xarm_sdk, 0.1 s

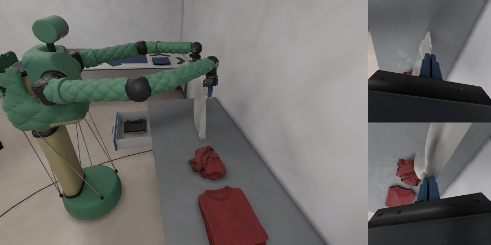R 1005 -245 1256, 10 0 -100, 75 66 8, 2. L 1005 94 1258, 10 0 -99, 99 0 10, 2. Base. Camera 569 -1282 1814, 21 79 -58, 98 -21 5
right.set_servo_cartesian([1005.5, -244.5, 1256.2, 175.7, 3.7, 131.0])
right.set_gripper_position(17)
left.set_servo_cartesian([1005.0, 94.1, 1257.6, 174.1, -0.2, 90.1])
left.set_gripper_position(14)
base.move(0.0, 0.0, 0.0)

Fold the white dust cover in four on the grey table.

right.set_servo_cartesian([1006.1, -244.4, 1255.5, 175.7, 3.7, 131.0])
right.set_gripper_position(26)
left.set_servo_cartesian([1005.5, 94.4, 1256.6, 174.0, -0.2, 90.1])
left.set_gripper_position(0)
